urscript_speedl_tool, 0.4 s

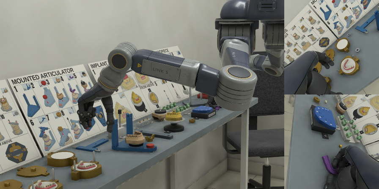R 353 524 2246, 0 100 0, -92 0 -39, 10, tips 17 30 107, 18 65 108, 6 43 75, -10 40 66, -21 39 60. L -135 348 1318, 0 100 0, 80 0 -60, 69, tips 15 -5 124, 24 -89 125, 6 -89 125, -10 -40 66, -21 -39 59. Base. Camera 521, 0 19 98, 100 2 0

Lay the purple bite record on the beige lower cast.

speedl(in_tool([0.000, 0.000, 0.000, 0.00, 0.00, 0.00]), a=5) # right
rq_move(248) # right
set_thumb([0.000, 0.000, 0.000]) # right
set_index([0.001, -0.013, -0.001]) # right
set_middle([0.000, 0.000, 0.000]) # right
set_ring([0.000, 0.000, 0.000]) # right
set_little([0.000, 0.000, 0.000]) # right
speedl(in_tool([0.000, 0.000, 0.000, 0.00, 0.00, 0.00]), a=5) # left
rq_move(73) # left
set_thumb([0.000, 0.000, 0.000]) # left
set_index([0.000, 0.000, 0.000]) # left
set_middle([0.000, 0.000, 0.000]) # left
set_ring([0.000, 0.000, 0.000]) # left
set_little([0.000, 0.000, 0.000]) # left
set_base([0.000, 0.000, 0.000])
